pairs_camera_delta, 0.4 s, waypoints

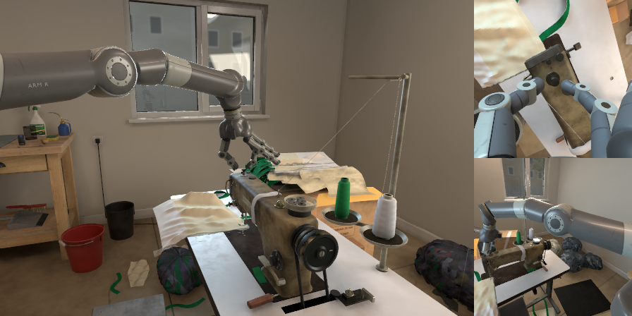R 17 20 1078, 16 89 43, 98 -9 -19, 26, tips 0 -26 175, 30 122 159, 0 23 178, -30 125 157. Camera 1302, 1 -97 -24

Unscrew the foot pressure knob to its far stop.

position x=+5 y=+16 z=+5 grip=-12 thumb thumb_x=+0 thumb_y=+6 thumb_z=+0 index index_x=+0 index_y=+3 index_z=-2 middle middle_x=+0 middle_y=-8 middle_z=+0 ring ring_x=+0 ring_y=+0 ring_z=+0
